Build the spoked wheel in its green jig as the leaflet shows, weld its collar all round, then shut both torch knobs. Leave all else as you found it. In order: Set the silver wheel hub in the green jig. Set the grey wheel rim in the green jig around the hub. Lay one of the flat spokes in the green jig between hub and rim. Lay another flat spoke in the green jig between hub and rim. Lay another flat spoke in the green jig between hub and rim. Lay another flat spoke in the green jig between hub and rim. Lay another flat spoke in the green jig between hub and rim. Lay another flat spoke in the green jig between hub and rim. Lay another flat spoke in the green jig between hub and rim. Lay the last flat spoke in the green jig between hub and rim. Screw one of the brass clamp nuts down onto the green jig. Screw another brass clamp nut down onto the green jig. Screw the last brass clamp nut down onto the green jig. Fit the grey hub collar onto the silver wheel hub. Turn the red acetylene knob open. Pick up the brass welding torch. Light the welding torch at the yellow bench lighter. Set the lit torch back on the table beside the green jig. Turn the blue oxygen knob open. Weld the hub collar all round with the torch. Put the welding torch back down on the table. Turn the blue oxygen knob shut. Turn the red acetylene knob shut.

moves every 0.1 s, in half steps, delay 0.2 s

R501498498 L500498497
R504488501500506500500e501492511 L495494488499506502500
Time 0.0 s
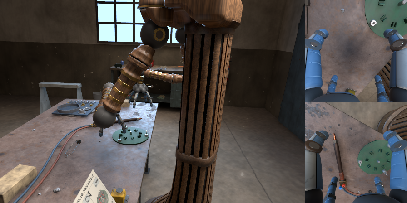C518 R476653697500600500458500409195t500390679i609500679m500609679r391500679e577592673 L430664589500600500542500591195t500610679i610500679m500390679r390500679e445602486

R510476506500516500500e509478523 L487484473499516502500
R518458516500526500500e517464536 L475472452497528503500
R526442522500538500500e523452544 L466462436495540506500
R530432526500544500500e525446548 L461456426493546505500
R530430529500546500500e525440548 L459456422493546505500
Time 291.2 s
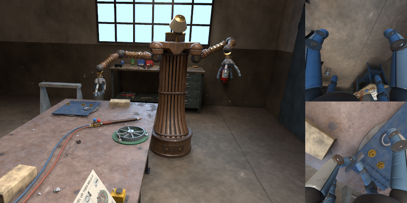C518 R359670819498599487401500513001t500489678i616500677m500510678r384500677e402569919 L701606792506595468558523578195t500610679i610500679m500390679r390500679e734524912

B515525496
B508514498
B503505499
B505501499
B512502497
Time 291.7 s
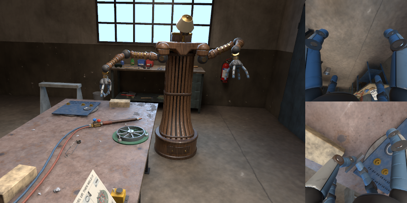C518 R373669814497599487401499515001t500489678i616500677m500510678r384500677e420569913 L715607782505595468559523577195t500610679i610500679m500390679r390500679e751524900

B519504495
B525505494
B532507492
B537509491
B542509489
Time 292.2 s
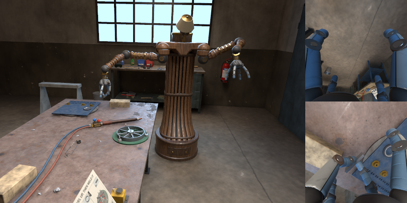C518 R373670809498599486401500516001t500489678i616500677m500510678r384500677e421569908 L714606771505595468560523576195t500610679i610500679m500390679r390500679e752524890

B546509488
B550510487
B553511486
B556512486
B558512486
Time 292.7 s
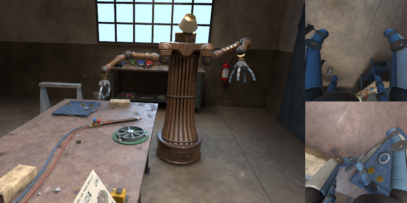C518 R374670794497599487402500521001t500489678i616500677m500510678r384500677e427569891 L713606740503595468564523574195t500610679i610500679m500390679r390500679e757524859

B559512485
B559513484
B559513485
B557512486
B555511486
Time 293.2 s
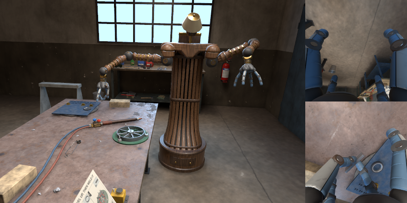C518 R375670774496599487404500527001t500489678i616500677m500510678r384500677e433569868 L710606701502595468568523570195t500610679i610500679m500390679r390500679e761524817

B552511486
B549510487
B545509489
B540508490
B535508491
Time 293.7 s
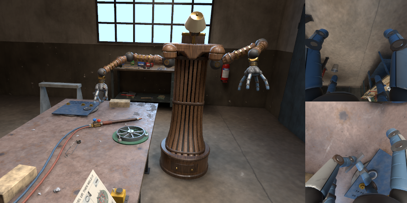C518 R374670757496599487405500532001t500489678i616500677m500510678r384500677e438569847 L705606666500595468571523566195t500610679i610500679m500390679r390500679e762524779

B529507492
B523505494
B517503496
B510502498
Ri499500500m499464471
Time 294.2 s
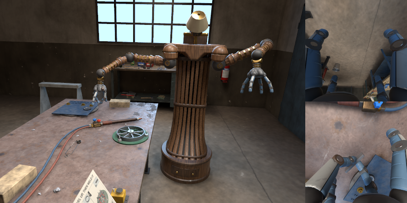C518 R374670746495599487406500534001t500489678i616500677m500510678r384500677e440569833 L702606645499595468573523564195t500610679i610500679m500390679r390500679e762524754

hold
hold
hold
hold
hold
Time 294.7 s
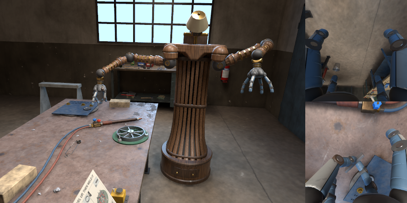C518 R374670746495599487406500535001t500489678i615500677m500510678r384500677e440569832 L702606645499595467573523564195t500610679i610500679m500390679r390500679e762524753

hold
hold
R504496501
R518498489
R535500472500502500500
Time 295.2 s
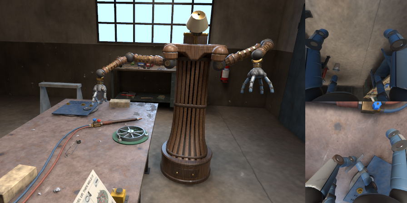C518 R374670746495599487406500535001t500489678i615500677m500510678r384500677e440569832 L702606644499595468573523564195t500610679i610500679m500390679r390500679e762524752

R559504450
R580506432500502500500e493486475
R591506423500504500500e489484464
R595504421500504500500e487492457
R596506419500504500500e487494451
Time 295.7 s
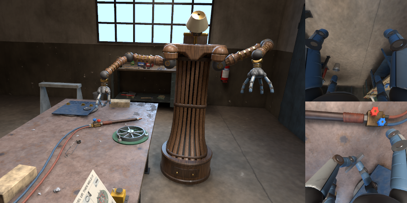C518 R390672730495599487407500537001t500489678i615500677m500510678r384500677e438567827 L702606644499595468573523564195t500610679i610500679m500390679r390500679e762524752

R596508419e486498446
R596508419498502499500e486500437
R596508419498504499500e487502433
R595508418498504499500e488508426
R595506418500504500500e490510420
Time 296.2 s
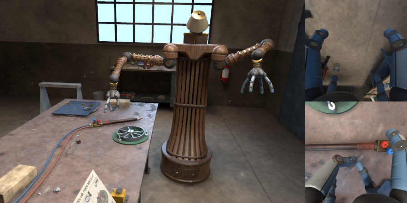C518 R416675707494599488409500540001t500489678i615500677m500510678r384500677e434566811 L702606644499595468573523564195t500610679i610500679m500390679r390500679e762524752

R596506419e493510417
R599508419498502499500e497512412
R595506418498504499500e500516405
R596508419498504499500e505520399
R596508419e510516400
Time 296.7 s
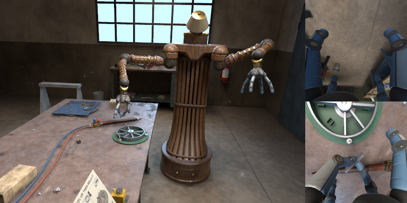C518 R442678683494599488410500544001t500489678i615500677m500510678r384500677e432569787 L702606644499595468573523564195t500610679i610500679m500390679r390500679e762524752

R592510421499502502500e515524400
R581512430499504502500e518524409
R566522446e517524422
R536530470
R514540493498500499500
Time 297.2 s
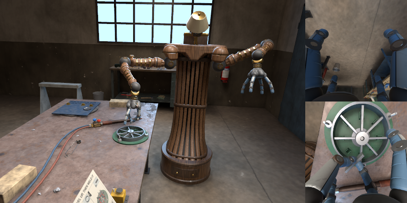C518 R463681663493599488411499546001t500489678i615500677m500510678r384500677e435573766 L702606644499595468573523564195t500610679i610500679m500390679r390500679e761524753

R500532503
R497522503
R500510503
hold
hold
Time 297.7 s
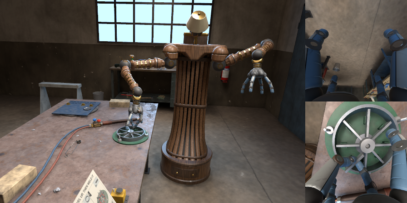C518 R466690661494599488412500547001t500489678i615500677m500510678r384500677e437580760 L702606645499595468573523564195t500610679i610500679m500390679r390500679e762524753

hold
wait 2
R499498502
hold
R499498502
hold
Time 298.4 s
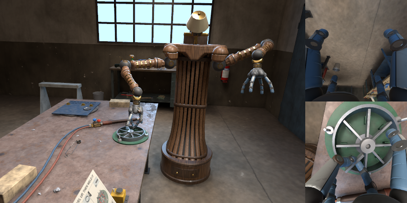C518 R466690661493599488411500546001t500489678i615500677m500510678r384500677e437580760 L702606644499595468573523564195t500610679i610500679m500390679r390500679e762524753

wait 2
R499506502500502500500
R499514502500504500500
R499516502e504504490
R499514502e504504490
R500514503
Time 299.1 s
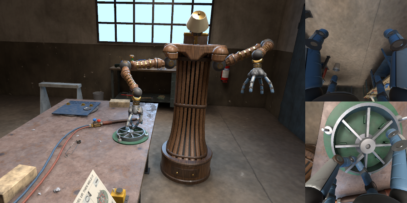C518 R466692661493599488412500548001t500489678i615500677m500510678r384500677e437581759 L702606644499595468573523564195t500610679i610500679m500390679r390500679e762524753

R502518504
R502520501
R502520501
R500518503
R499516502
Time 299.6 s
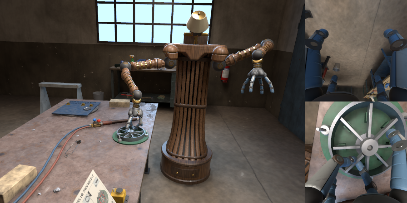C518 R466697661493599488412500548001t500489678i615500677m500510678r384500677e437584759 L702606644499595468573523564195t500610679i610500679m500390679r390500679e762524753

hold
R500502503t500524484m500464471
hold
hold
Rt500513492m500480487
Rt500500499m500499500
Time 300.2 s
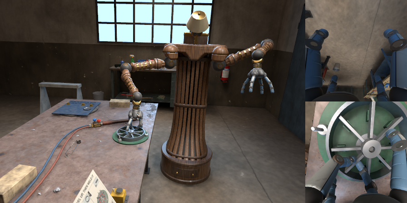C518 R466700661493599488412500548001t500489678i615500677m500510678r384500677e438587759 L702606644499595468573523564195t500610679i610500679m500390679r390500679e762524753

Rt500499500m500501500
Rt500499500m500501500
Rt500498500m500501499
Rt500498499i502500499m500503499r498500499
Rt500496499m500505499
Rt500497500m500504500
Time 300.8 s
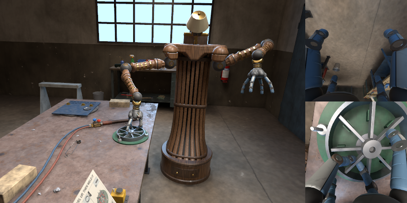C518 R466701661493599488412500548007t500486678i615500677m500513679r384500677e438587759 L702606644499595468573523564195t500610679i610500679m500390679r390500679e762524753

Ri513500493r486500492
Rt500499501i520500489r483500490
Rr482500489
Ri514500491m500501501r484500489
Ri511500491r488500491
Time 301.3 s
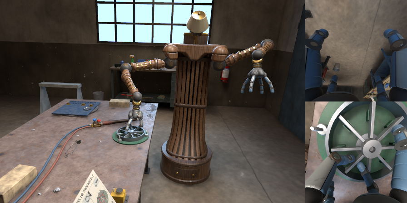C518 R466701661493599488412500548014t500483678i631500669m500517678r370500669e438587759 L702606644499595468573523564195t500610679i610500679m500390679r390500679e762524753

Ri509500493r492500493
Ri506500495
R500488500r498500498
R500466500r496500496e500476494
R500444503500492500500e496458502
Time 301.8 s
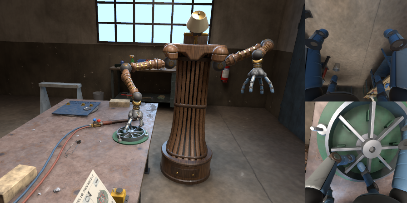C518 R466700661493599488412500548016t500483679i645500658m500518679r358500661e438587759 L702606644499595468573523564195t500610679i610500679m500390679r390500679e762524753

R505430504502478501500
R506436505503464503500r497500497
R506454505504456501500
R506470505504452501500e501472498
R505478507504450501500r497500497e501478496
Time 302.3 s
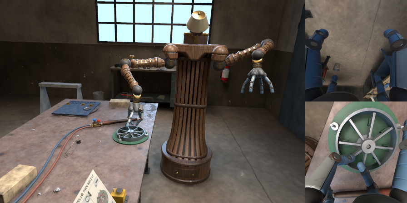C518 R467685661494599488404498529016t500483679i646500658m500518679r358500661e436577760 L702606645499595468573523564195t500610679i610500679m500390679r390500679e762524753

R505480507504450501500e501484498
R505484507503450503500r497500497e502486494
R506486505503450503500r497500497e502488494
R505482504503452503500r497500497
R508490507504452501500r497500497
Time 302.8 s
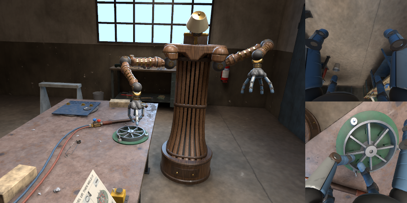C518 R468680663498599489402496481016t500483679i646500658m500518679r360500662e436571761 L702606644499595468573523564195t500610679i610500679m500390679r390500679e762524753

R508488507504450501500r497500497
R506486505503450503500r497500497e502488494
R506486505503452503500e502486494
R506486505504452501500r495500496e504494490
R506486505504452501500e504494490
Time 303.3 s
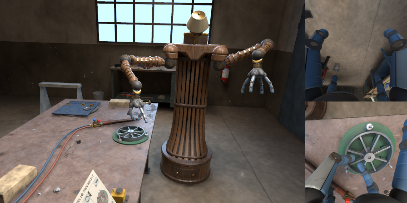C518 R470677664500600492422495438016t500483679i646500658m500518679r363500665e437568761 L702606644499595468573523564195t500610679i610500679m500390679r390500679e762524753

R506486505504450501500e504496490
R506486505503450503500r495500496e504496490
R506486505503452503500r495500496e505490488
R508486507503452503500e505492488
R508488507504452501500e504498490
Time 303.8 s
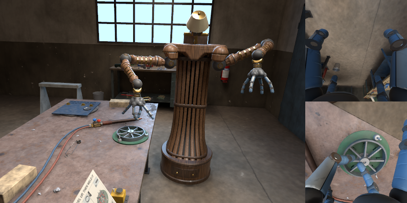C518 R472673665501600496460497408016t500483679i646500658m500518679r357500661e437565759 L702606644499595468573523564195t500610679i610500679m500390679r390500679e762524753

R506488505504452501500e504494490
R505490504503458503500e504496490
R503492505502468501500e502496494
R502494504502482501500
R500496503500494500500
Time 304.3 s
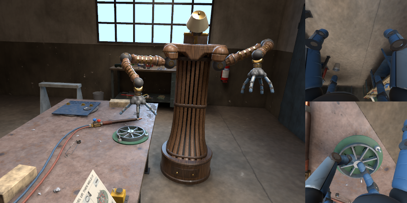C518 R473670666500600500503500400016t500483679i646500658m500518679r354500657e438563758 L702606644499595468573523564195t500610679i610500679m500390679r390500679e762524753

hold
R500498503500500500500
hold
Rt500495502i499500501m500505501r502500501
Rt500473508i490500507m500527507r510500508
Rt500442508i478500515m500557508r522500515
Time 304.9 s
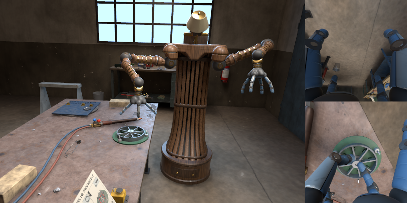C518 R474670666500600500509500400016t500482679i646500658m500518679r354500658e438562758 L702606644499595468573523564195t500610679i610500679m500390679r390500679e762524753

Rt500426501i469500518m500575501r530500518
Rt500437493i474500514m500567493r527500514
Rm500542491
Rt500483494
hold
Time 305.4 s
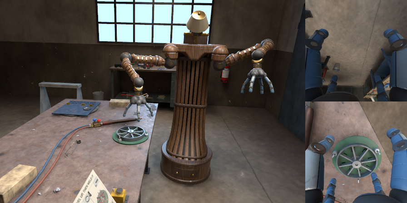C518 R474670666500600500508500400179t500400682i614500677m500598683r386500677e438562758 L702606644499595468573523564195t500610679i610500679m500390679r390500679e762524753

Rt500497499
Rt500500499
Rt500501500
R489498506500498500500t500509500i494500500m500495500r506500500
R471498518500492500500t500513500i488500500m500489500r512500500
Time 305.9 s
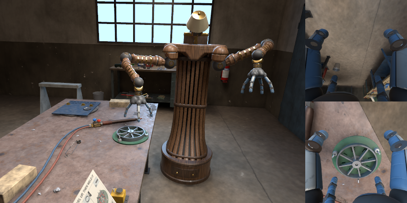C518 R474670666500600500508500400195t500390678i610500679m500609679r390500679e438562758 L702606644499595468573523564195t500610679i610500679m500390679r390500679e762524753

R443500535500484500500t500512500i488500500m500489500r512500500
R413500552500474500500t500508500i489500500m500489500r512500500e482500567
R394498562500468500500t500505500i489500500m500489500r512500500e483494578
R387498566500468500500t500504500i489500500m500489500r512500500e486498578
R386500568500468500500t500505500i489500500m500489500r512500500e489502577
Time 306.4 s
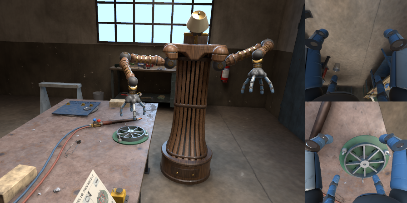C518 R458670675500600500524500403170t500405679i595500679m500595679r406500679e435562768 L702606644499595468573523564195t500610679i610500679m500390679r390500679e762524753

R386500568500466500500t500507500i489500500m500489500r512500500e492504570
R386498568500466500500t500508500i489500500m500489500r512500500e495508567
R383498568500468503500t500509500i488500500m500489500r512500500e497508561
R383498568500468503500t500509500i488500500m500489500r512500500e500508552
R386498568500466500500t500509500i488500500m500489500r512500500e500510545
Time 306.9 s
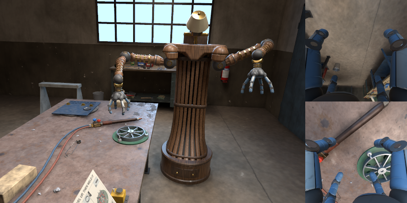C518 R427670694501600500554499416143t500415679i578500679m500578679r424500679e433563790 L702606644499595468573523564195t500610679i610500679m500390679r390500679e762524753

R386498568500466500500t500509500i488500500m500488500r512500500e502512541
R386498568500466503500t500509500i488500500m500488500r512500500e501516533
R390500566500468503500t500511500i488500500m500488500r512500500e500522524 L502500501
R393498563500470503500t500512500i488500500m500487500r512500500e500518513
R410498552500474503500t500512500i488500500m500487500r512500500e500512506
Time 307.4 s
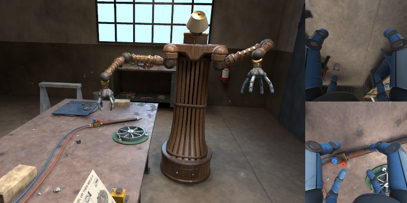C518 R395670713501600500578499438112t500429679i560500679m500561679r442500679e433566804 L702606644499595468573523564195t500610679i610500679m500390679r390500679e762524752

R439496537500480503500t500512500i487500500m500487500r512500500
R466496521500488503500t500512500i487500500m500487500r512500500
R488496508t500512500i487500500m500487500r512500500
Rt500512500i488500500m500488500r507500500
Rt500512500i494500500m500493500r506500500
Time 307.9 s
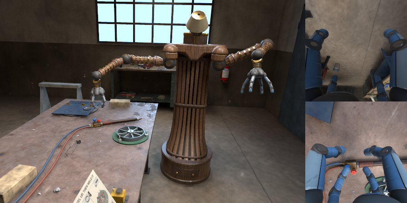C518 R376670724501600500589499453074t500449679i542500679m500542679r459500679e433570806 L701606644499595468573523564195t500610679i610500679m500390679r390500679e761524752

Rt500512500i495500500m500495500r504500500
Rt500502499i494500498m500494498r505500498
Rt500509496i483500493m500483493r518500493
R504496501t500504500i500500499m499500500r501500500
Rt500507498i494500497m500494497r506500497
